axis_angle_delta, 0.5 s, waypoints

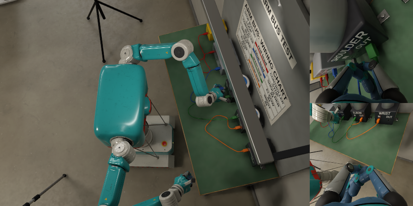R 385 -367 182, 43 61 -67, -2 -74 -68, 19, tips 0 9 111, -18 0 73, 0 41 123, 13 0 96. L 575 126 32, 55 51 -67, 49 -84 -24, 10, tips 0 -9 111, -17 0 74, 0 -32 124, 13 0 96. Base. Camera 391 -515 1577, -13 34 -93, 99 4 -12

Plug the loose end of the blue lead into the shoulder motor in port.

right gripper: 0.4; thumb: 0.0 1.4 -1.9; index: 0.0 0.0 0.6; middle: 0.0 0.0 0.0; ring: 0.1 0.0 0.2
left position: 0.1 0.1 0.0; rotation: 0.45 -0.78 0.45 0.4; gripper: 0.0; thumb: 0.0 -1.6 -2.1; index: 0.0 0.0 0.6; middle: 0.0 0.9 -0.2; ring: 0.1 0.0 0.1
base: 0.0 0.0 0.0
